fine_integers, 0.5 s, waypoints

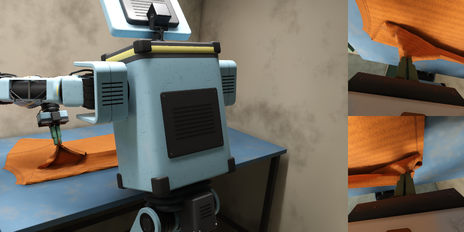R 327 -228 867, -56 1 -83, 0 -100 -1, 3. L 378 234 925, -53 1 -85, -1 -100 -1, 4. Base. Camera -905 753 1437, 73 -63 -27, -64 -77 8
32709,-22846,86703,-29967,-6,9087,279,37802,23441,92476,-30103,123,8642,386,0,0,0

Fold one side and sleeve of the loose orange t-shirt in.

29745,-22846,88810,-30058,17,8848,103,31470,22849,99049,-30009,115,8923,117,4,-10,-1
